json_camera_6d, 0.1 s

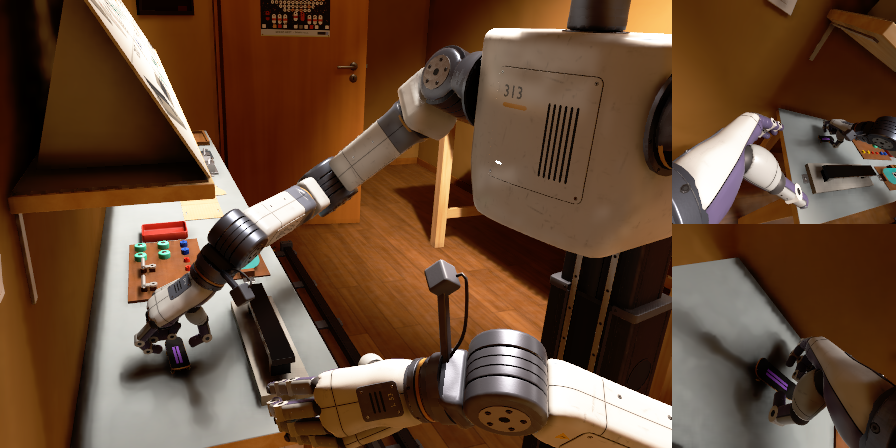R -262 206 918, -11 84 54, -92 12 -38, 26, tips 16 19 106, 17 74 108, 7 44 74, -10 40 66, -21 39 60. L -13 175 639, -33 14 94, 91 -22 35, 96, tips 15 12 123, 21 -106 124, 4 -106 125, -13 -107 122, -28 -104 102. Base. Camera 1347, 2 -93 -36
{"right": {"position": [-0.262, 0.206, 0.918], "rotation": [0.381, 0.535, -0.754, -0.918, 0.121, -0.377], "gripper": 0.026, "thumb": [0.016, 0.019, 0.106], "index": [0.017, 0.074, 0.108], "middle": [0.007, 0.044, 0.074], "ring": [-0.010, 0.040, 0.066], "little": [-0.021, 0.039, 0.060]}, "left": {"position": [-0.013, 0.175, 0.639], "rotation": [-0.258, -0.965, 0.054, 0.910, -0.224, 0.350], "gripper": 0.096, "thumb": [0.015, 0.012, 0.123], "index": [0.021, -0.106, 0.124], "middle": [0.004, -0.106, 0.125], "ring": [-0.013, -0.107, 0.122], "little": [-0.028, -0.104, 0.102]}, "base": [0.000, 0.000, 0.000]}

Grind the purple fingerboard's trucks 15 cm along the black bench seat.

{"right": {"position": [-0.263, 0.217, 0.924], "rotation": [0.379, 0.536, -0.754, -0.919, 0.120, -0.377], "gripper": 0.022, "thumb": [0.016, 0.023, 0.105], "index": [0.017, 0.071, 0.106], "middle": [0.007, 0.044, 0.074], "ring": [-0.010, 0.041, 0.066], "little": [-0.021, 0.039, 0.059]}, "left": {"position": [-0.013, 0.175, 0.639], "rotation": [-0.258, -0.965, 0.054, 0.910, -0.224, 0.349], "gripper": 0.096, "thumb": [0.015, 0.012, 0.123], "index": [0.021, -0.106, 0.124], "middle": [0.004, -0.106, 0.125], "ring": [-0.013, -0.107, 0.122], "little": [-0.028, -0.104, 0.102]}, "base": [0.000, 0.000, 0.000]}
